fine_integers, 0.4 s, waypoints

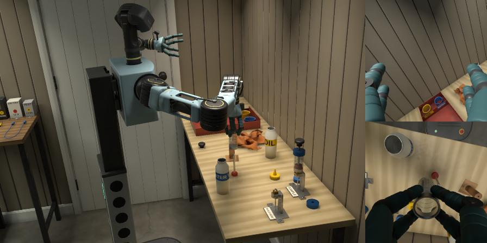R 399 -216 236, 0 1 -100, -2 100 1, 9, tips 19 -12 130, 19 14 130, -19 16 131, -19 -15 131. L 369 389 515, 88 -47 -7, -46 -78 -43, 112, tips 19 66 131, 19 -66 131, -19 -66 131, -19 66 131. Base. Camera -206 -1568 902, 26 89 -38, 95 -30 -8
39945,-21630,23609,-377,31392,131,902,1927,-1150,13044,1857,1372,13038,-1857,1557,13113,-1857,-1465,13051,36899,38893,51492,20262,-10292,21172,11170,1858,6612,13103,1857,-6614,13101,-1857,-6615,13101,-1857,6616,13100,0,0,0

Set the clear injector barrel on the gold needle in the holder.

41361,-33160,24387,-7431,30520,43,0,1829,22,12548,1857,-421,12238,-1757,-643,12113,-1857,536,12176,36888,38849,51512,20270,-10295,21182,11170,1858,6612,13103,1857,-6616,13100,-1857,-6616,13100,-1857,6616,13100,-6,-15,-1
